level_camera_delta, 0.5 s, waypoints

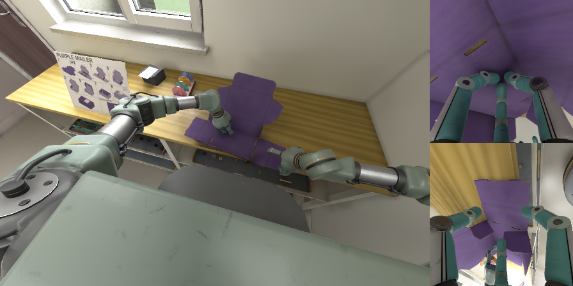R 286 572 270, -2 86 51, -86 25 -45, 74, tips 0 -45 146, 39 22 147, -38 22 147. L 71 641 454, 38 93 -3, 40 -13 91, 11, tips 0 14 147, 11 -6 144, -12 -7 147. Base. Head 15 59. Camera 659, 0 86 51, 100 0 0

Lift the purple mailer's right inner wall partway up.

R512571489500505499501t500500501i500500500m500500500 L496515498499500501529t500500500i539483509m500500500 B500500500 E499500
